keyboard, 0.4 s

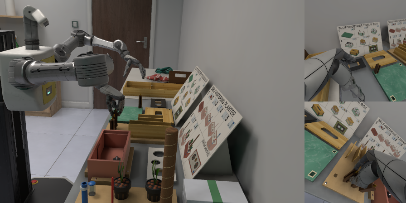R -152 442 1166, 0 100 0, 100 0 -7, 4, tips 16 36 134, 21 65 136, 6 47 71, -11 45 62. L -101 355 1637, 0 87 -50, -100 0 0, 104, tips 9 10 133, 25 -112 135, 7 -113 135, -11 -113 131. Base. Camera 539, 2 30 95, 100 -5 0

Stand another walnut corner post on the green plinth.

R> d14 r33 w15 e1 x4 thumb 1 -1 1 middle 1 1 -2 ring 0 1 -1
